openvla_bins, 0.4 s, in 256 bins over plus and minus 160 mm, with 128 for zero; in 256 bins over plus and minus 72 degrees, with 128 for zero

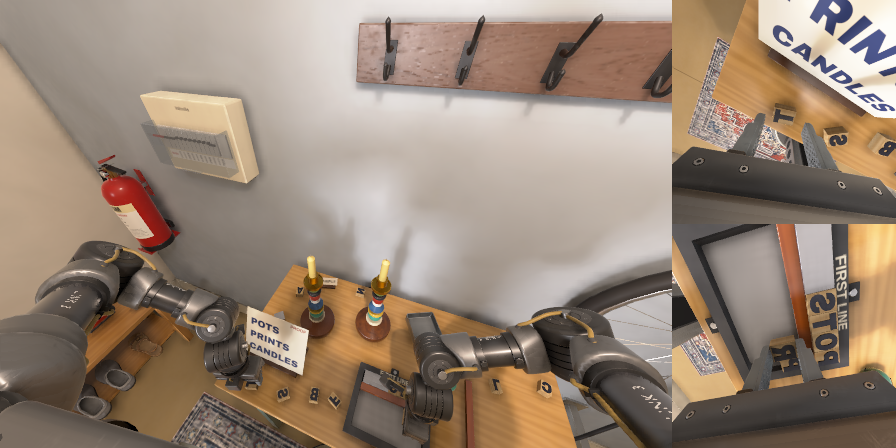R 192 510 604, 0 76 65, 35 -61 71, 33. L -250 447 657, 1 76 65, 100 3 -4, 52. Base. Camera 821, 0 -76 -65

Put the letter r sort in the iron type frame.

129 129 131 128 129 129 0 128 128 128 128 128 128 120 128 128 128
